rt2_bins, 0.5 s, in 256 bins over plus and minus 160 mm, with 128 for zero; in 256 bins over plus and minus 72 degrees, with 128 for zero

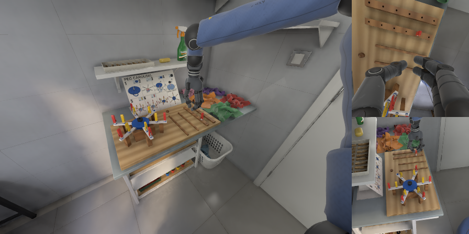R 734 -221 162, 0 -2 -100, -85 -52 1, 14, tips 0 -19 177, 15 17 178, -15 17 178. Base. Head -10 35. Camera 142 -20 516, 81 -14 -58, -17 -99 0

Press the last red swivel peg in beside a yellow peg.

0 141 84 111 125 130 69 232 128 128 128 128 128 128 128 128 128 128 128 128 128 128
